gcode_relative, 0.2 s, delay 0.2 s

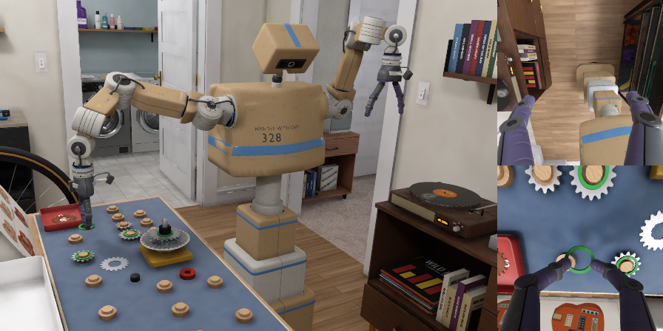R 100 -705 941, 0 0 -100, 100 -2 0, 27, tips 0 -21 146, 0 22 147. L 361 193 1273, 0 0 -100, 0 -100 0, 126, tips 0 75 146, 0 -74 147. Base. Camera 1430 -945 1540, -82 49 -30, 50 87 5

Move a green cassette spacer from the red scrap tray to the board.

T1 G91 G1 X37.2 Y5.9 Z-0.7 A0.0 B0.1 C-8.4 S11.7
